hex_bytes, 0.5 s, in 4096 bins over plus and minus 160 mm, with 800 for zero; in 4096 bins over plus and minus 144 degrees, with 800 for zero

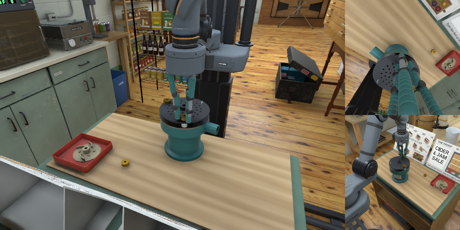R 30 321 521, 1 100 0, -53 0 -85, 25. Base. Camera 1334, -1 52 85, 100 2 0

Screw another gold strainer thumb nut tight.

8027FC804802803B85E28800800800
